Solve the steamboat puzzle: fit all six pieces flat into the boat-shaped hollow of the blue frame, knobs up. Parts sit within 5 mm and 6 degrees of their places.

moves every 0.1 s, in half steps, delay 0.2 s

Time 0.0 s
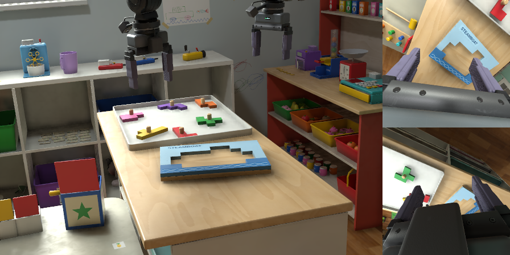C518 R554572635495600500576503435094e590513552 L467574574500600502582498558094e427465524

hold
B499501499
B498504495
B497508490
B495511485
B492515480
B490519476
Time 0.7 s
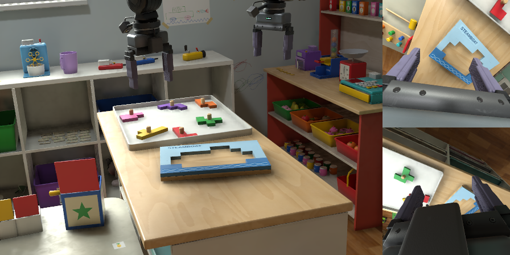C518 R555572634495600500575503434094e590513550 L467574574501600502583498556094e426465525

B489523471
B488526466
B486530462
B484533458
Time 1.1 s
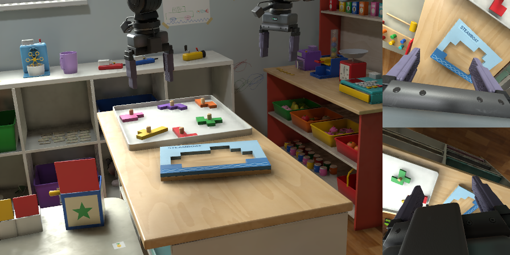C518 R559572628495600500570503429094e588513541 L467574574501600502586498550094e422465528

B483537454
B482540449
B481543445
B480546442
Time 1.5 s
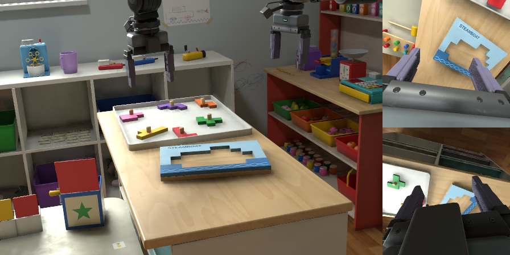C518 R565572616495600501560503420094e583513527 L467574575501600502592498539094e417465535

B479549438
B477551435
B476553432
B476556429
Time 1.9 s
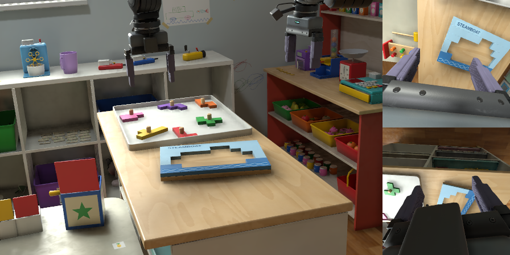C518 R571572599495600501545503411094e572513508 L467574576501600502598498522094e411465546

B475559426
B474560424
B474562422
B474563420
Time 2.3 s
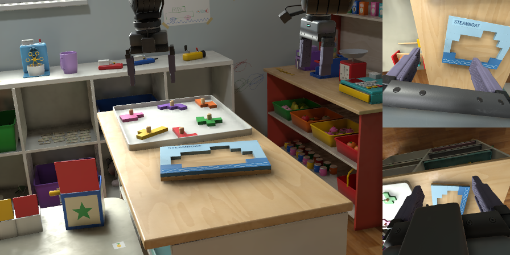C518 R574572577496600502525503403094e556513487 L468574577502600502600498500094e406465560

B473564419
B472566418
B472567416
B472567415
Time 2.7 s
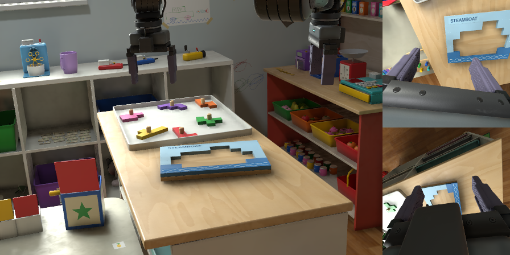C518 R573572555496600503504503400094e532513470 L469574578502600501598498479094e405465576

B472567415
B472568415
B472568415
B472567415
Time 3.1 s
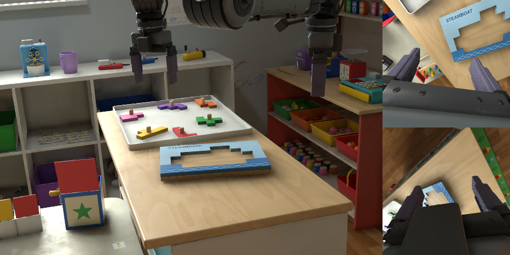C518 R563572527498600504475503403094e503513458 L470574578502600500587498451094e408465593

B472567416
B472566417
B472565418
B473564420
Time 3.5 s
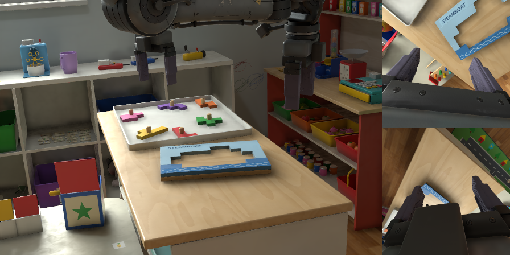C518 R547572505499600505450503413094e472513454 L471574579502600500572498430094e415465610

B474563421
B474561423
B475559426
B476557428
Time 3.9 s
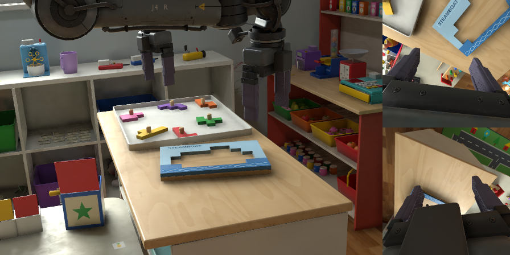C518 R528572488500600505430503428094e442513458 L472574579502600499552498415094e425465623

B476555430
B477552433
B478549437
B479547441
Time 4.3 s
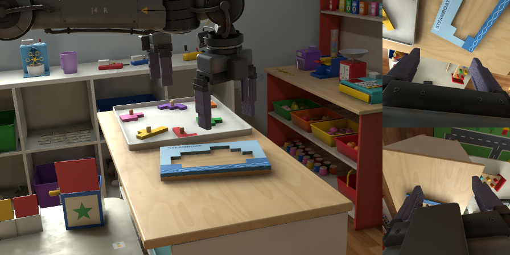C518 R507572478501600505416503446094e417513467 L473574579502600499532498405094e438465632

B480545444
B481541447
B483538451
B484535456
